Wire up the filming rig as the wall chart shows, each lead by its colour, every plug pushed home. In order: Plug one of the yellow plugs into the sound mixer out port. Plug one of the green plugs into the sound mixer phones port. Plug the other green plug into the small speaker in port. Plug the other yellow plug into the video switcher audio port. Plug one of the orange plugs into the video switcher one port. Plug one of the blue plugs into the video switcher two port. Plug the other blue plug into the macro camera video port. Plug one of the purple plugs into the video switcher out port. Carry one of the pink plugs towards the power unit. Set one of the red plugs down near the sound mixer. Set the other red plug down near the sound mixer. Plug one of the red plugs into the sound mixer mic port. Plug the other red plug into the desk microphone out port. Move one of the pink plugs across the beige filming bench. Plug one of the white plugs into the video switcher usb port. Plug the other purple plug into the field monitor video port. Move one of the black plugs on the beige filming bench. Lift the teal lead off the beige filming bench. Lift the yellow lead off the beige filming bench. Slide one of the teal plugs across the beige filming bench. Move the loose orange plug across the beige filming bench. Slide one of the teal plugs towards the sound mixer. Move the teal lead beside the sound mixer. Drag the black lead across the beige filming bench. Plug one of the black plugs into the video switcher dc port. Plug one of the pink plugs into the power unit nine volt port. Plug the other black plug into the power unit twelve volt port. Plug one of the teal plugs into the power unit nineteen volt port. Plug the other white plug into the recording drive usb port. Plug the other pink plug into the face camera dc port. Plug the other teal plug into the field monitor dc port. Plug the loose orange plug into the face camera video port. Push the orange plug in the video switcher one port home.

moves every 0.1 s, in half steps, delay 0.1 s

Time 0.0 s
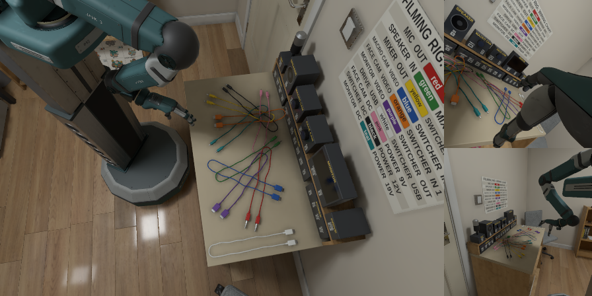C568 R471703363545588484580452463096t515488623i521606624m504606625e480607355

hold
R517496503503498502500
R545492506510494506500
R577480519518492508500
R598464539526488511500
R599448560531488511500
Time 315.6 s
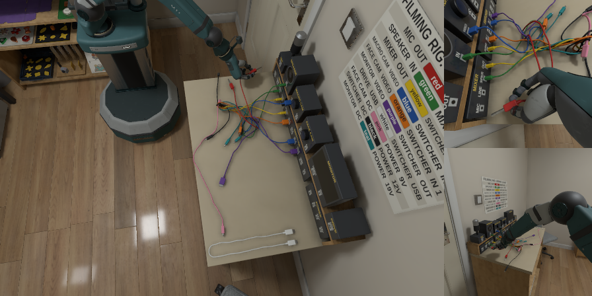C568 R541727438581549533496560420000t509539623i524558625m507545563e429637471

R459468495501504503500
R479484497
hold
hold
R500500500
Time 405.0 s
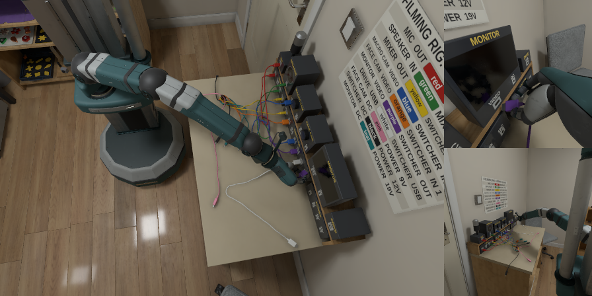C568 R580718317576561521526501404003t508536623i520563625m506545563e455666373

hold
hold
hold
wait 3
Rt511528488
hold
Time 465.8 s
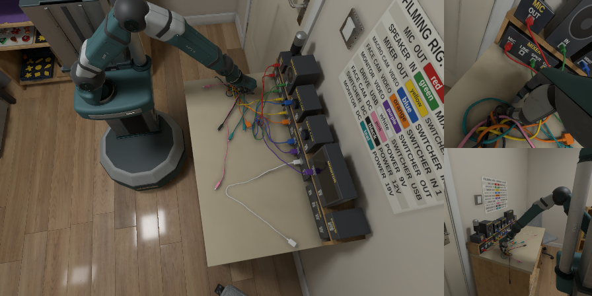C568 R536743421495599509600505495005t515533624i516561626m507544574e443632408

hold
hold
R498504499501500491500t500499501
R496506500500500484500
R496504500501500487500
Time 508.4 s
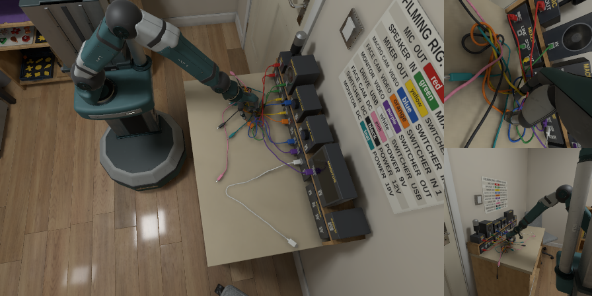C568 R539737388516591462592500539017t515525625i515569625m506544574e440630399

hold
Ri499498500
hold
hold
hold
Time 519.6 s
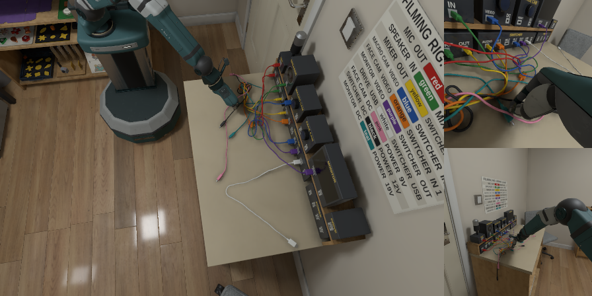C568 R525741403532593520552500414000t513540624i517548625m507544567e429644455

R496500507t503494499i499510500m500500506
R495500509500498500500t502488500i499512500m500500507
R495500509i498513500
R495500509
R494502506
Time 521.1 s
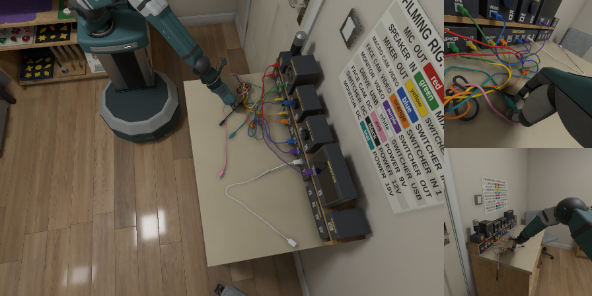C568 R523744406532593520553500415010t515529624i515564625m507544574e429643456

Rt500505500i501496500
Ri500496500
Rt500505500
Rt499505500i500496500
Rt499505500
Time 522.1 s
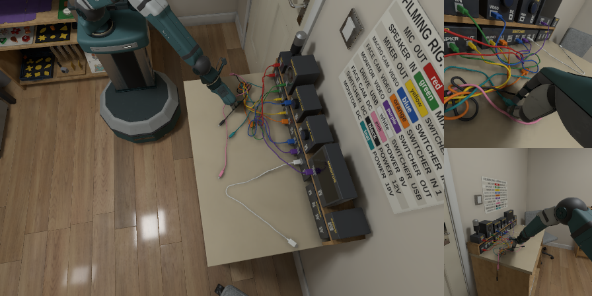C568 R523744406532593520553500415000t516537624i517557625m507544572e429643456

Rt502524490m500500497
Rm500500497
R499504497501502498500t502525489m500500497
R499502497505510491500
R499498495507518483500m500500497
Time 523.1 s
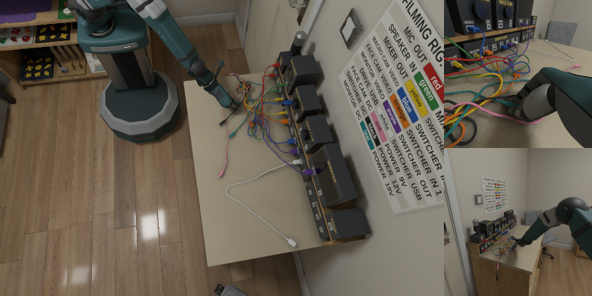C568 R525743404556581519534499406000t513537624i516558626m507544563e428643455

R505500487509520468500
R504502489508516470500
R505500491508514475500
R503500495505508484500
hold
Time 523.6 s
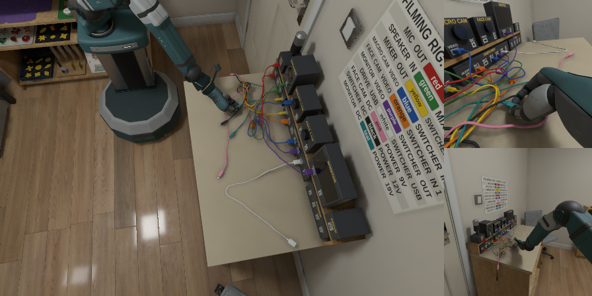C568 R527742401577562515519500402000t513537624i516558626m507545563e430646453

R498500499
hold
hold
hold
hold
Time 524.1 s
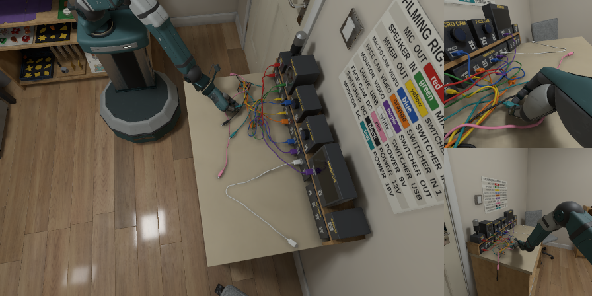C568 R527742401577562515519500402000t513537624i516558626m507545563e430647453

hold
hold
hold
hold
hold
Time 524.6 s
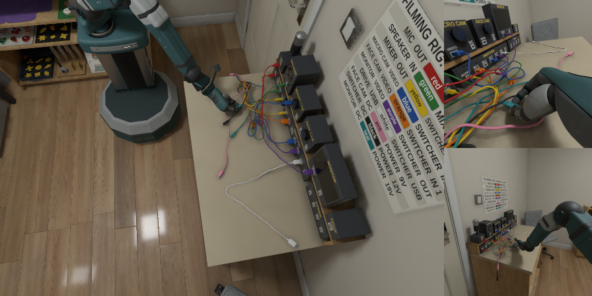C568 R527742401577562515519500402000t513537624i516558626m507545563e430647453

hold
hold
hold
hold
hold
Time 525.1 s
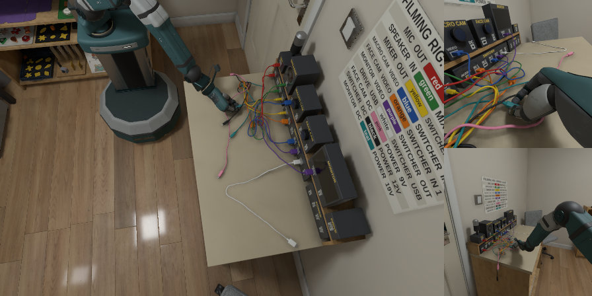C568 R527742401577562515519500402000t513537624i516558626m507545563e430647453

hold
hold
hold
hold
hold
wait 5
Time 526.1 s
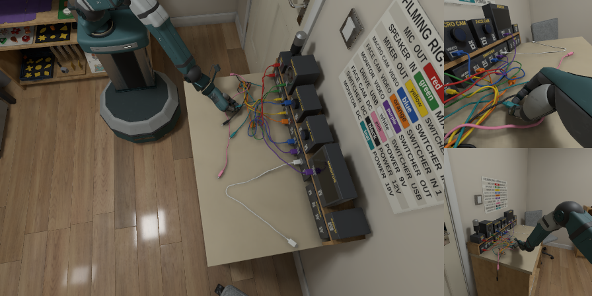C568 R527742401577562515519500402000t513537624i516558626m507545563e430647453

hold
hold
hold
hold
hold
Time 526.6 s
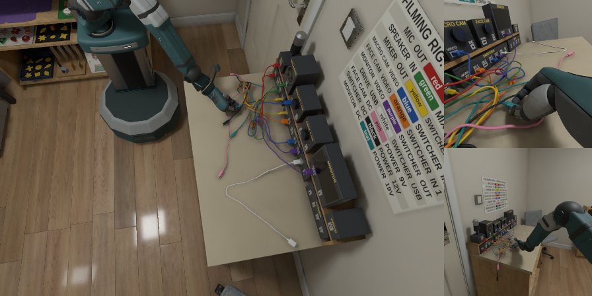C568 R527742401577562515519500402000t513537624i516558626m507545563e430647453

hold
hold
hold
hold
hold
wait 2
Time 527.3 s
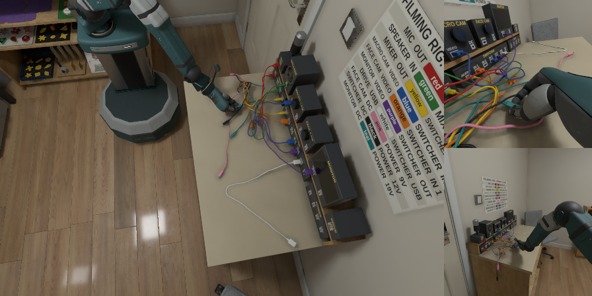C568 R527742401577562515519500402000t513537624i516558626m507545563e430647453

hold
hold
R504500498503504488500
R507500495504508477500
R509502493506510471500
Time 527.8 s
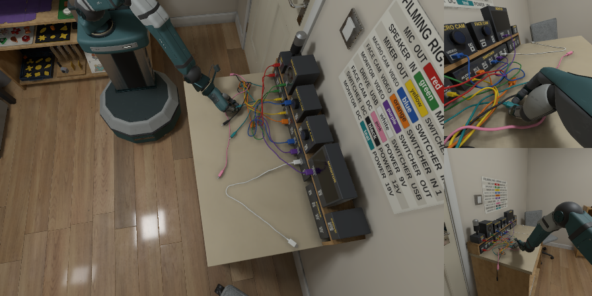C568 R528742401581557514517500401000t513537624i516558626m507545563e430647453

R510500494504508470500
R515498495503506474500
R518498497501504482500
R518500497503502488500
R520498498501500491500
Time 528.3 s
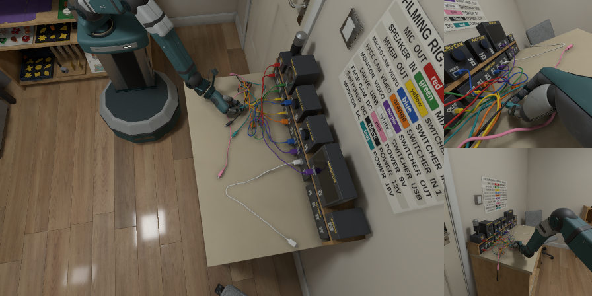C568 R532741400591539511512500401000t513537624i516557626m507545563e434653451

R520498498500500493500
R517498498501500494500
R510500499
hold
Rt503514495i502487495
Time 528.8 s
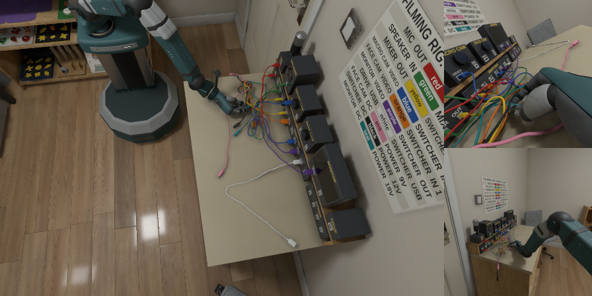C568 R536741399593534511512500401000t513537625i516557626m507545563e436657451

Rt503512496i502488496
hold
hold
hold
hold
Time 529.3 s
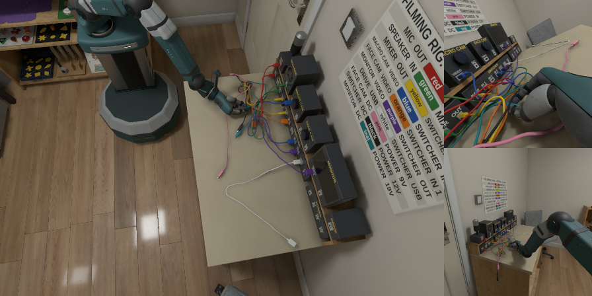C568 R536741399593534511512500401000t513537624i516557626m507545563e436657451

hold
hold
hold
hold
hold
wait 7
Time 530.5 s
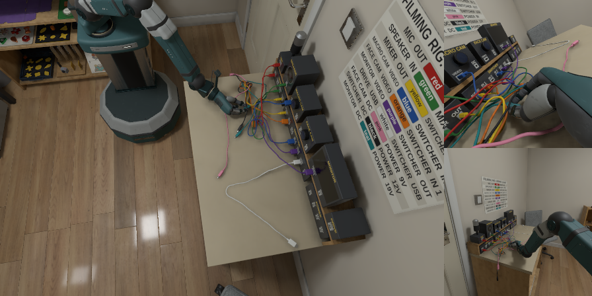C568 R536741399593534511512500401000t513537624i516557626m507545563e436657451

hold
hold
hold
hold
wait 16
R500494500495496513500
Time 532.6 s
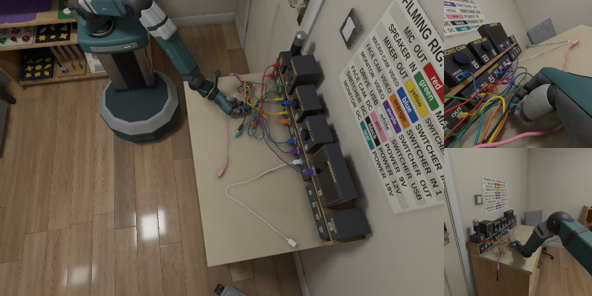C568 R536741399593534511512500401000t513537624i516557626m507545563e436657451

R501490498491494527500
R501486498490490536500t504514495i502487495
R501488498491488539500
R501488498491486539500t504516495i503484494
R501488498491486539500t504518494i503482493
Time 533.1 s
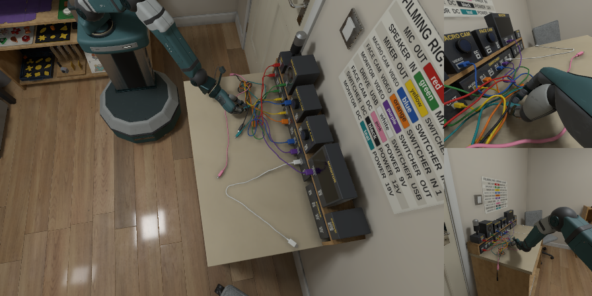C568 R536740399582555514518497402000t513537624i516557626m507545563e433651452

R501488498492484537500t504521492i503479491
R503490499493482535500t505523491i503477490
R507490500494482534500t505525489i503475488
R511492502494482529500
R514496504496486519500
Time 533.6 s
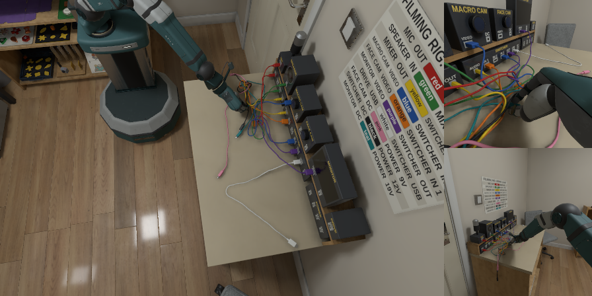C568 R535738399557580519533499406000t512538624i516557625m507545563e432649453

R518498506496490511500t505518493i503482492
R519498507496492507500t504511497i501488496
R518498506497492505500
hold
hold
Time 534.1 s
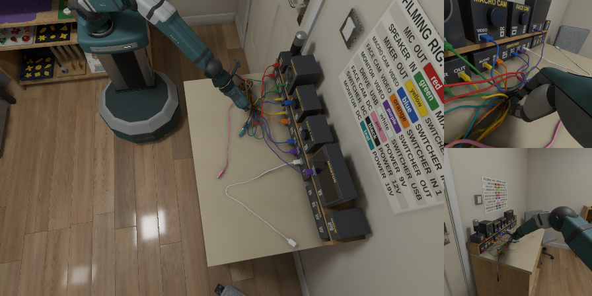C568 R539738400546586521543500410000t512537624i516557626m507545563e434652453

hold
hold
hold
hold
hold
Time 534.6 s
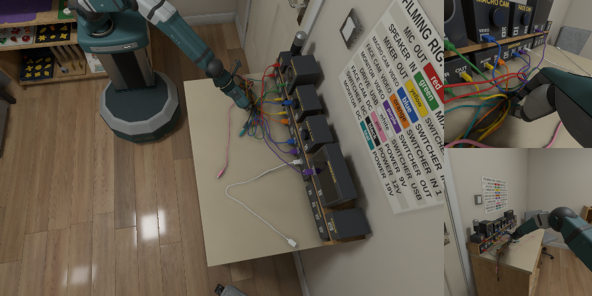C568 R540738400545587521543500410000t512537624i516557626m507545563e434652454

R506500506498496503500
R512502512499492506500
R517504515498492508500
R517502515497492505500
R515502514495490504500
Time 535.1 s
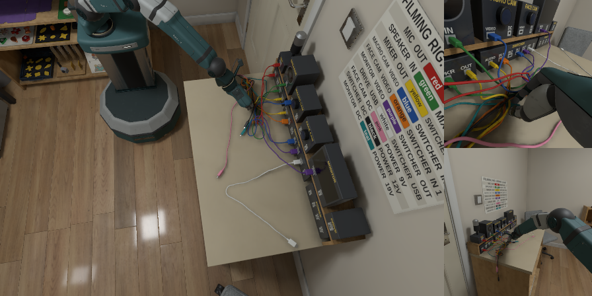C568 R541739402541588522547500412000t512537624i516557626m507545563e435654454

R515504514496490507500
R516504512496490507500
R516504512496490507500
R516506512496490507500
R515506511496490507500
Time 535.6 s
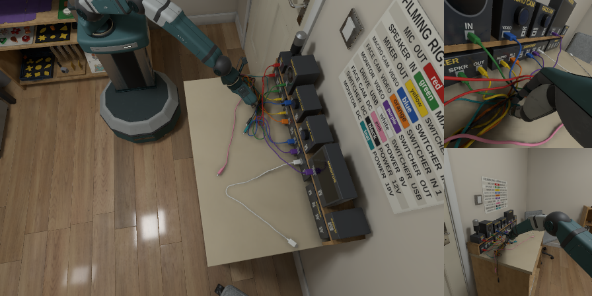C568 R545740405534591522554500416000t512537624i516557626m507545563e438657455

R509504508
hold
hold
hold
hold
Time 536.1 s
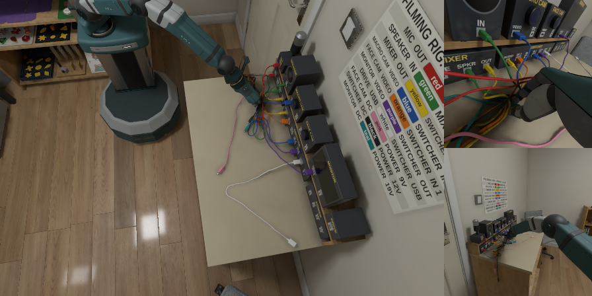C568 R547741407530593522558500419000t512537625i516557626m507545563e439659455

hold
hold
hold
hold
hold
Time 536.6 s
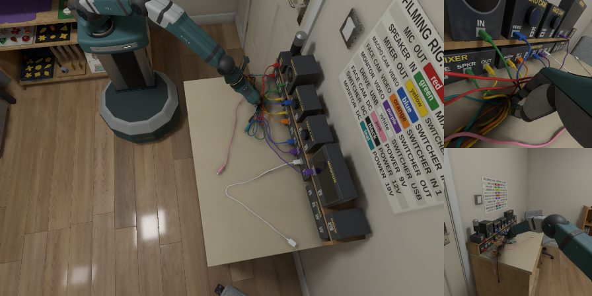C568 R547741407530593522558500419000t512537625i516557626m507545563e439659455

hold
hold
hold
hold
hold
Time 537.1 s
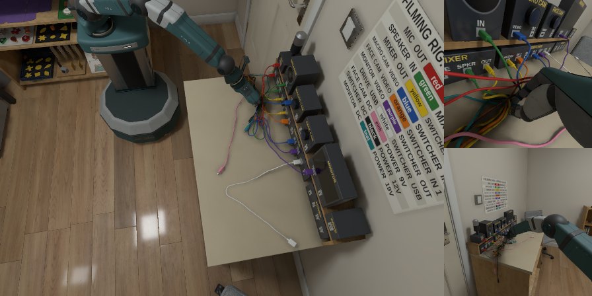C568 R547741407530593522558500419000t512537625i516557626m507545563e439659455

hold
hold
hold
hold
hold
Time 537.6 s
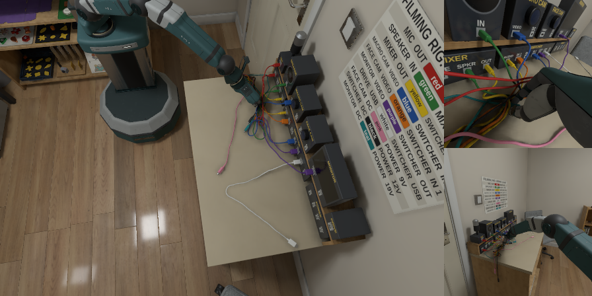C568 R547741407530593522558500419000t512537625i516557626m507545563e439659455

hold
hold
hold
hold
hold
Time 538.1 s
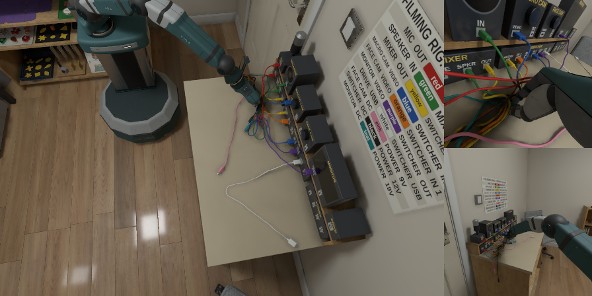C568 R547741407530593522558500419000t512537625i516557626m507545563e439659455

hold
hold
hold
hold
hold
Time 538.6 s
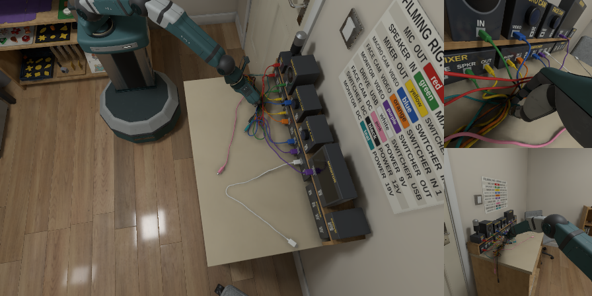C568 R547741407530593522558500419000t512537625i516557626m507545563e439659455

hold
hold
hold
hold
hold
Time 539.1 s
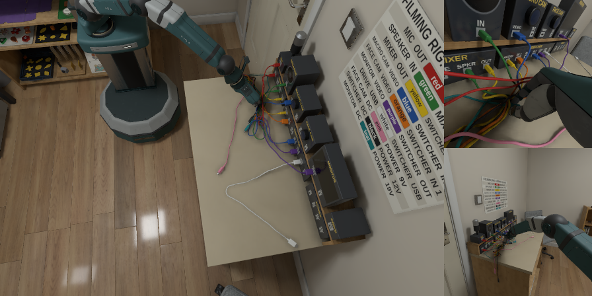C568 R547741407530593522558500419000t512537625i516557626m507545563e439659455

hold
hold
hold
hold
hold
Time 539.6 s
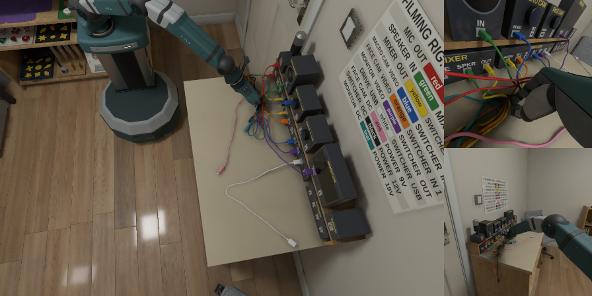C568 R547741407530593522558500419000t512537625i516557626m507545563e439659455

R488500497504508493500
R475500495505516487500
R467500492507520483500
R467502492510520483500
R467502492510520483500
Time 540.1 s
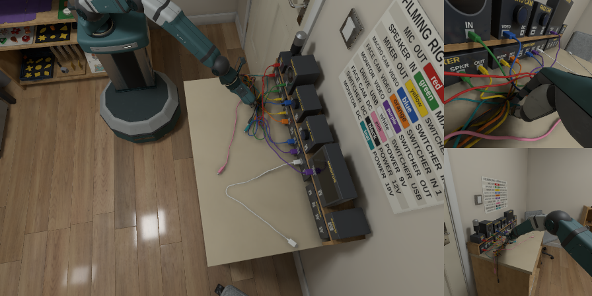C568 R543741406540589522551499414000t512537625i516557626m507545563e437655455

R466502494510520483500
R465502496509520480500
R467504497509518477500
R466506499509518477500
R466506499508518475500
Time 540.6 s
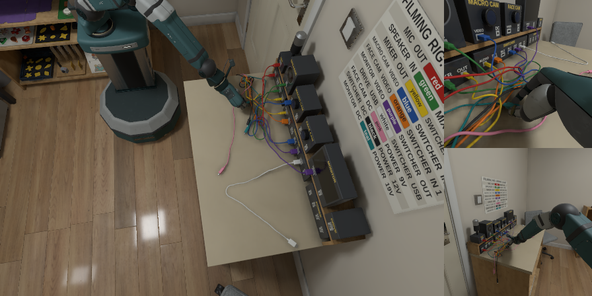C568 R536741405558578521534499406000t512537625i516557626m507545563e432648455

R468504500507516476500
R472504500506514478500
R484502500504508486500
hold
hold
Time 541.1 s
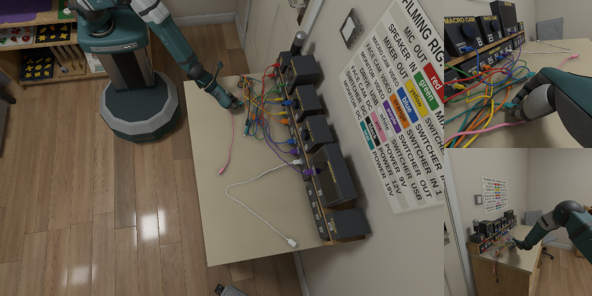C568 R529742404575564517522500403000t512537625i516557626m507545563e430646455

hold
hold
hold
hold
hold
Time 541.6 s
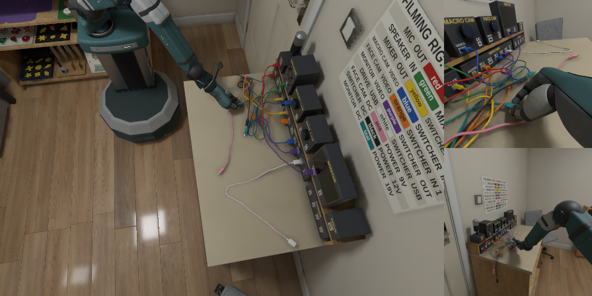C568 R529742404575564517522500403000t512537625i516557626m507545563e430646455

hold
hold
hold
hold
hold
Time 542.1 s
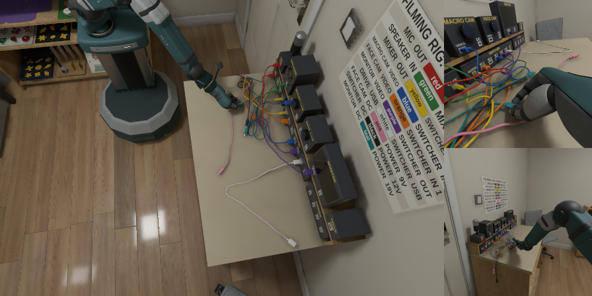C568 R529742404575564517522500403000t512537625i516557626m507545563e430646455

hold
hold
hold
hold
hold
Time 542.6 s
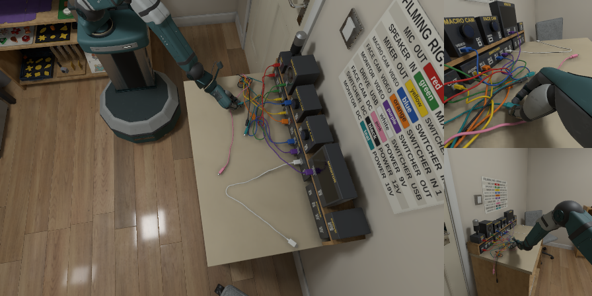C568 R529742404575564517522500403000t512537625i516557626m507545563e430646455

R503496506501498503500
R507494511499496506500
R510492515499494506500
R510492515499494506500
R513492514499494506500
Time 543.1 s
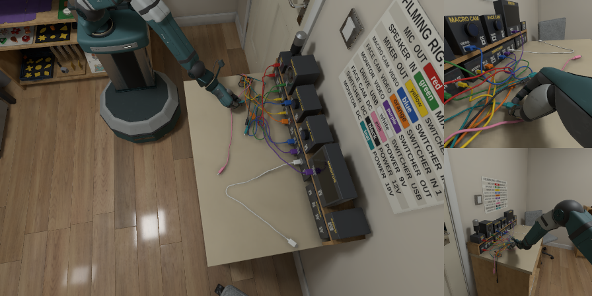C568 R530741406572567518525500403000t513537625i516557626m507545563e430645456

R515492514499494506500
R516496512500494504500
R517498510498496503500
R519498507498496503500
R519498507498496503500
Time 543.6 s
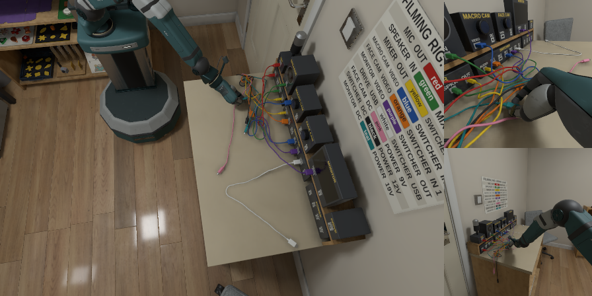C568 R534740409568570521529500404000t513537625i516557626m507545563e431645457

R518500506499496502500
R516500505499498502500
R510498503
hold
R502498501500500500500
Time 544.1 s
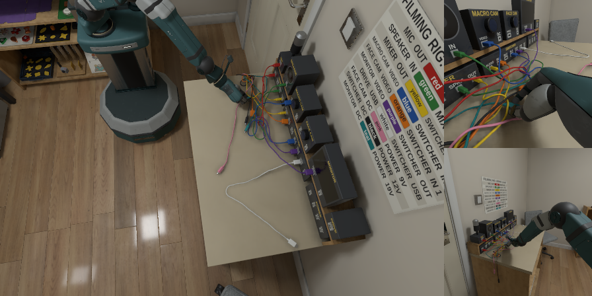C568 R538740411566572522532500405000t513537625i516557626m507545563e433647458

hold
hold
hold
hold
hold
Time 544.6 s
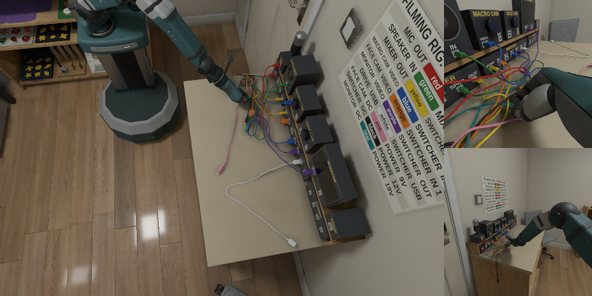C568 R538739411566572522532500405000t513537625i516557626m507545563e433647458

hold
hold
R482500492500502500500
R466500483500504500500
R458498477500506500500
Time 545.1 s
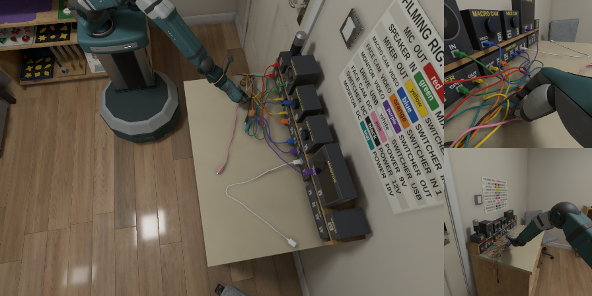C568 R537740410566572522532500405000t513537625i516557626m507545563e432647457

R456498476500506500500
R456500476499506502500
R459500476500504504500
R465506477498500511500
R473510479495496516500
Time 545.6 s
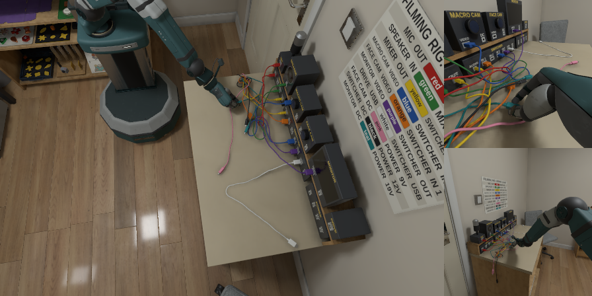C568 R526740404566573518527500404000t513537625i516557626m507545563e428642456

R482514483494490522500
R488514488494488522500
R494510494496492514500
hold
hold
